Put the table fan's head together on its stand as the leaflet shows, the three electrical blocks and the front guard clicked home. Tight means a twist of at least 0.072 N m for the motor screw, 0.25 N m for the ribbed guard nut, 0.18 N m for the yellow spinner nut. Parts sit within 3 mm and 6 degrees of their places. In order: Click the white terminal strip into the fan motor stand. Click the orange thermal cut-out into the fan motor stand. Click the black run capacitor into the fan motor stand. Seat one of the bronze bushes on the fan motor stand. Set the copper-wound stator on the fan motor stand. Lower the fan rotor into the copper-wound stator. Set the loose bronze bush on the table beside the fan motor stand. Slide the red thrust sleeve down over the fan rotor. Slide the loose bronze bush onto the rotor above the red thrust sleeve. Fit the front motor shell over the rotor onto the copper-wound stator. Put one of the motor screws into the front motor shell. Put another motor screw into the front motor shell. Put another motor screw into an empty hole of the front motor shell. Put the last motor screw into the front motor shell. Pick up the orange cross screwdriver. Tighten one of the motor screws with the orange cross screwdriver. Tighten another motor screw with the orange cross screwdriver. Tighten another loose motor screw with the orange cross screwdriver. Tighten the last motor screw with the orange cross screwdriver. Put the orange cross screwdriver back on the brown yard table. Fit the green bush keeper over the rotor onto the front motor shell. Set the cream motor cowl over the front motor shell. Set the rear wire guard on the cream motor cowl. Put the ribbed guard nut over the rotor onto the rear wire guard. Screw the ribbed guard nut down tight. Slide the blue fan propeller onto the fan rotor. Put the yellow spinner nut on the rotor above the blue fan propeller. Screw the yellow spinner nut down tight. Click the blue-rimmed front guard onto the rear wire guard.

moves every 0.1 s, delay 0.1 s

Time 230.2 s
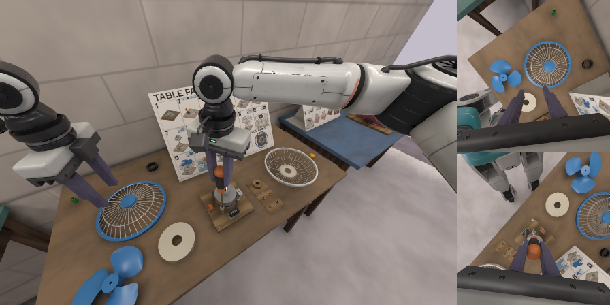C543 R495590317500600500405500530029e569526305 L423589305500600500487500599050e370528251

R500500501500448500500
R500500500500448500500
R500500500500447500500
R500499501500447500500e500501500
R499500501500448500500
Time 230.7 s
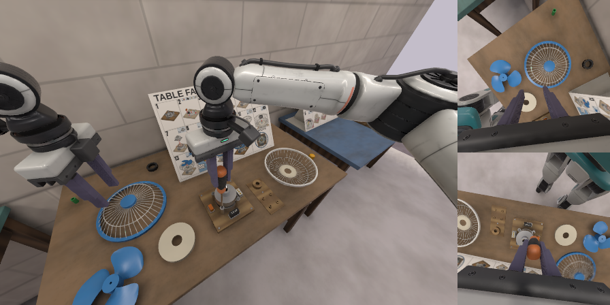C543 R495590317499600500422499437029e569529306 L423590305500600500487500599050e370528251

R499500500501448500500
R500500500501448500500
R500500500500447500500
R499500500500447500500e499500500
R499500500500448500500
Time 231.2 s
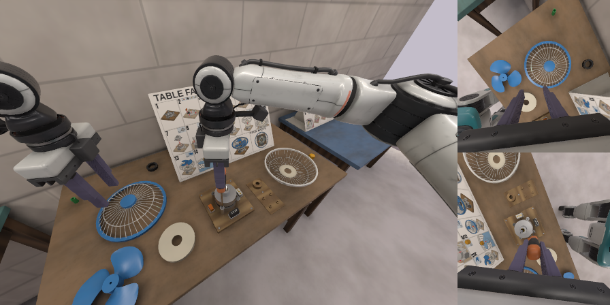C543 R494590317500600499520500402029e568531306 L423590305500600500486500599050e370528251

R499499500501448500500
R499500500500447500500
R500500500500447500500
R500500499500448500500e500501500
R500500499500448500500
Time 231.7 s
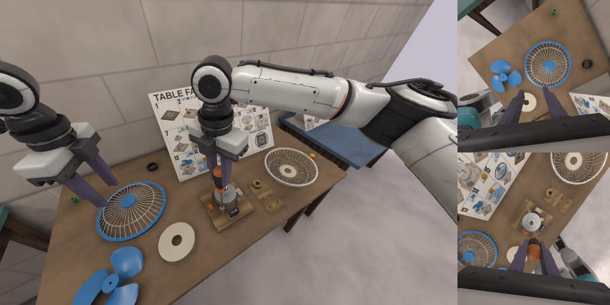C543 R494590317500600500589500454029e568533306 L423589305500600500486500599050e370528251

R499500499500451500500
R499501500500469500500
R500503500
R500504500
R500503500
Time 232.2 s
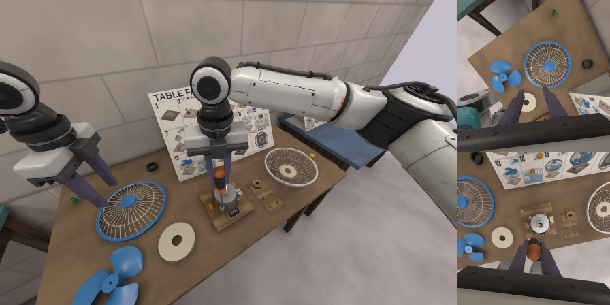C543 R494591317500600500598500519029e567534306 L423589305500600500487500599050e370528251

R500502500
hold
hold
R500502500500522501500
R500502500500544501500e501498500
R500502501500552500500
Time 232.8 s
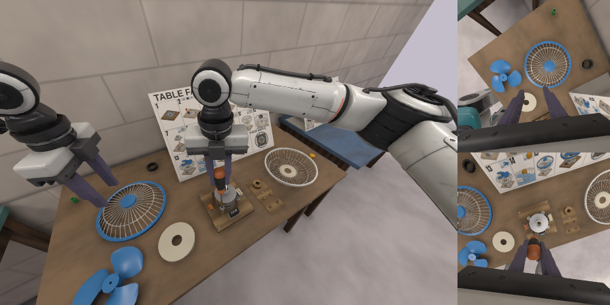C543 R494591317500600500600500496029e568534307 L423589305500600500487500599050e370528251

R500502501500553500500
R501502500500553500500e503496499
R501502500500553500500
R501502500500553500500
R501502500500553500500
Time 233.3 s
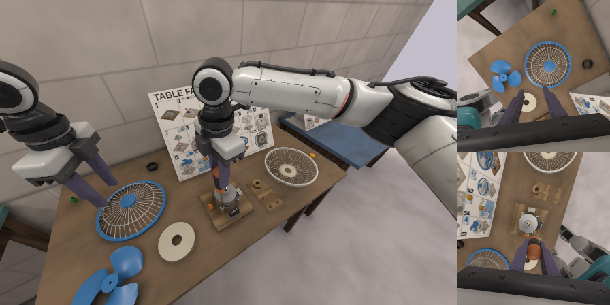C543 R494591317500600500552500415029e568532306 L423589305500600500486500599050e370528251

R501502500500553500500
R501502500499553500500e500496500
R501502500499553500500
R501502500499553500500
R501502499500552500500e502495499
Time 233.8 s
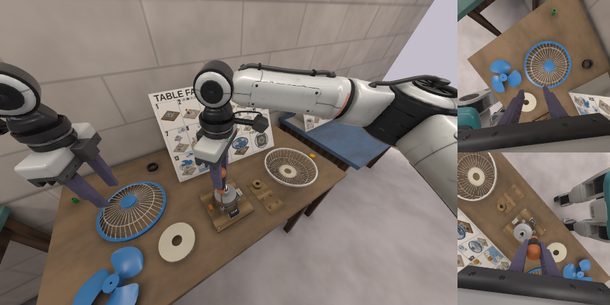C543 R494592317500600500449500414029e569531306 L423590305500600500487500599050e370528251

R501502499499553500500
R501502499499553500500
R501502499499552500500
R501502499499552500500
R500502498499553500500e500494499
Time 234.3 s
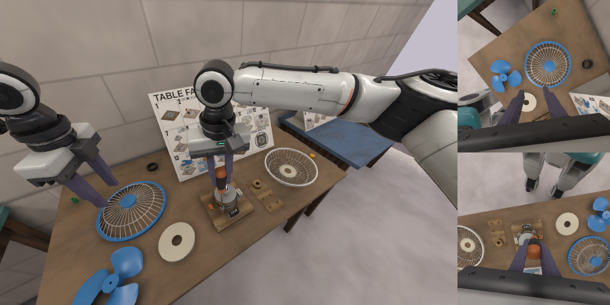C543 R495592317500600501401500485029e569529306 L423590305500600500486500599050e370528251

R500502498499553500500
R500502498499552500500
R500502499499552500500
R499502499499553500500e498493499
R499502499499553500500
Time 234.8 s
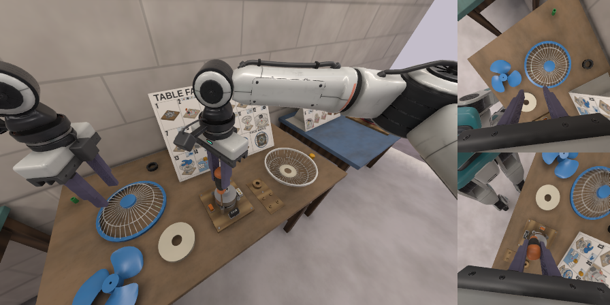C543 R494592317500600501441499581029e569525305 L423589305500600500486500599050e370528251

R499501499499549500500
R500498499499531500500
R500496499499507500500
R500495499500479500500
R500497500500458500500
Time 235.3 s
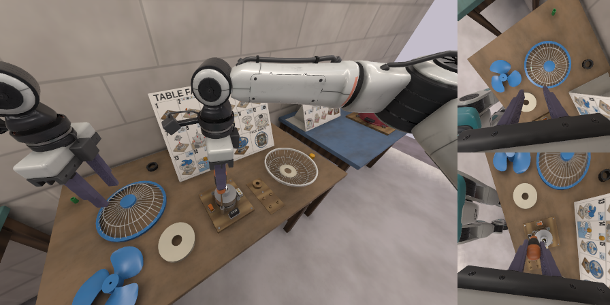C543 R494591316500600500478500598029e568524305 L423589305500600500487500599050e370528251

R501500500500450500500e501505501
R501500500500448500500
R501500501500448500500
R501500501500448500500e499505501
R500500501500447500500
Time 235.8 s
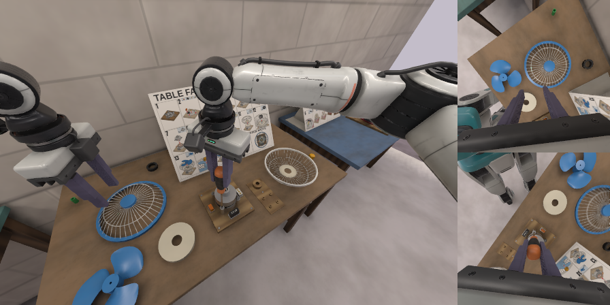C543 R495590317500600500408500539029e569527305 L423590305500600500487500599050e370528251

R500500500500447500500
R500499500500448500500e500501500
R500499501500448500500
R500500501500447500500
R499500501500447500500
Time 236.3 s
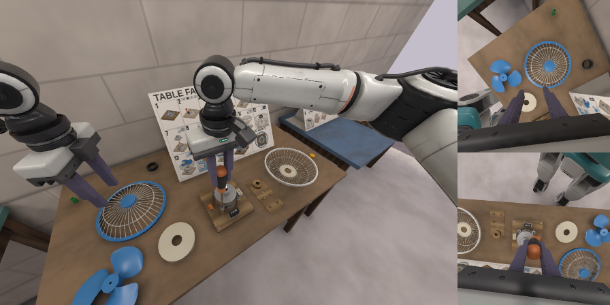C543 R495590317500600500417499445029e569529306 L423589305500600500486500599050e370528251

R499500500500448500500
R500500500501448500500e500500500
R500500501501447500500
R500499501500447500500
R499500500500448500500
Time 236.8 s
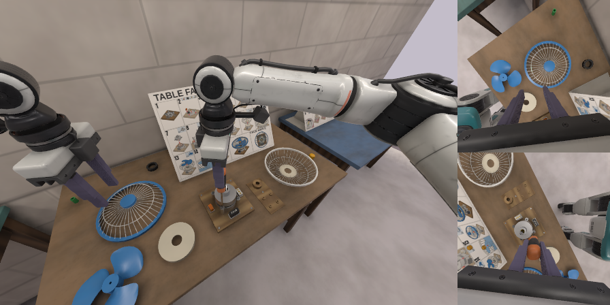C543 R494590317500600500511500401029e568531306 L423589305500600500486500599050e370528251

R499500500500448500500
R499500499500447500500e499499500
R499500499500447500500
R499500499501448500500
R500500500500448500500
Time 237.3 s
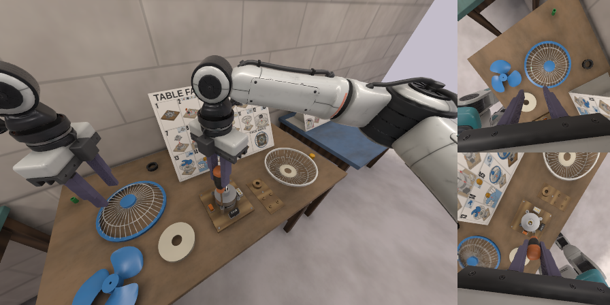C543 R494590317500600500584500446029e568532306 L423589305500600500487500599050e370528251

R500499500500447500500
R500500500500451500500
R500502499500470500500
R500503499500489500500
R500503500
